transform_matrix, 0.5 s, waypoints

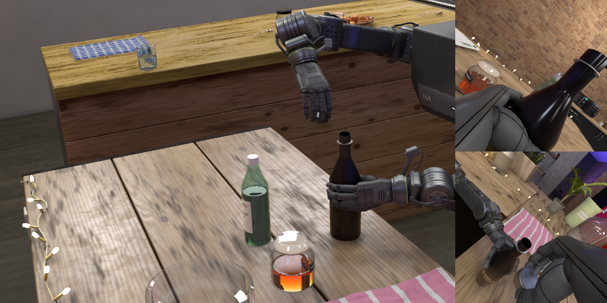R 556 115 268, -1 0 -100, 9 100 0, 27, tips 13 19 104, 18 58 105, 3 58 106, -10 52 102, -24 54 92. L 545 181 128, 34 -93 -11, -94 -34 -1, 59, tips 13 3 105, 18 -69 105, 4 -69 106, -11 -71 103, -23 -73 92. Camera 1202 1272 761, -32 -86 -39, -92 37 -7
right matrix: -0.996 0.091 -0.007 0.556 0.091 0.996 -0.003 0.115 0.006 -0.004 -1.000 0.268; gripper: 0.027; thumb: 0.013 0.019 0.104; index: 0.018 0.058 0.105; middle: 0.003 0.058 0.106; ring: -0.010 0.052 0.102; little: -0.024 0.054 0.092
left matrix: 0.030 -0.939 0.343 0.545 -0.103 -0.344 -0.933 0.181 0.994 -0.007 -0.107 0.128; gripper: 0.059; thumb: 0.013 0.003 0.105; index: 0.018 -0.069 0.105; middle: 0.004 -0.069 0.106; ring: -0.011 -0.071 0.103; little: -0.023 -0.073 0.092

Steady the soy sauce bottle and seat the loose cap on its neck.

right matrix: -0.997 -0.072 -0.002 0.540 -0.072 0.997 -0.001 0.195 0.002 -0.001 -1.000 0.271; gripper: 0.012; thumb: 0.014 0.031 0.102; index: 0.018 0.052 0.104; middle: 0.003 0.054 0.104; little: -0.023 0.055 0.092
left matrix: 0.035 -0.939 0.342 0.545 -0.101 -0.344 -0.934 0.182 0.994 -0.002 -0.107 0.122; gripper: 0.045; thumb: 0.010 -0.030 0.105; index: 0.017 -0.048 0.101; middle: 0.003 -0.057 0.103; ring: -0.011 -0.065 0.102; little: -0.023 -0.069 0.093
